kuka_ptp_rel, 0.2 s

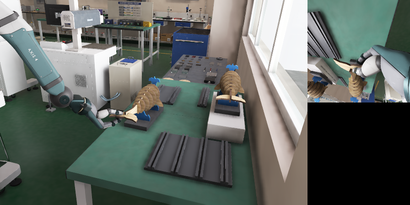R joints 49 38 117 -28 -171, 457 -484 110, 59 -81 -1, 9 8 -99, 3, tips 15 37 124, 21 54 125, 4 56 125. Torso joints 649. Base. Camera -376 -706 541, 91 10 -40, 12 -99 3

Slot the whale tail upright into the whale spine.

PTP_REL {A1 -0.31, A2 0.37, A3 -0.87, A4 0.50, A5 -0.11}
GRIP(0.0)
